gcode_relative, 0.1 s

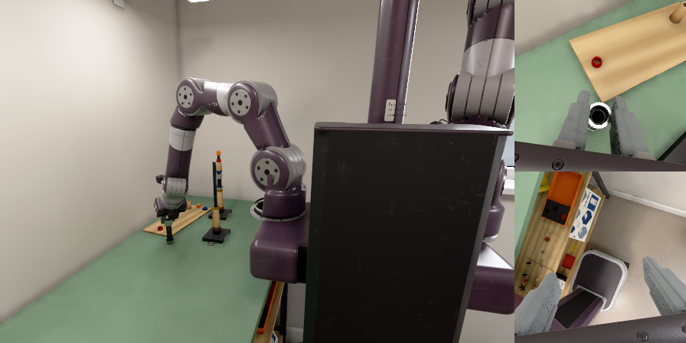R 286 -193 288, 24 36 -90, 51 -84 -20, 94. L 268 617 97, 48 47 -74, 70 -71 0, 26. Base. Camera -539 104 504, 94 21 -25, 22 -98 0

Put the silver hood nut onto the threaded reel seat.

T2 G91 G1 X-0.6 Y0.4 Z-3.2 A0.0 B0.0 C0.0 S16.4
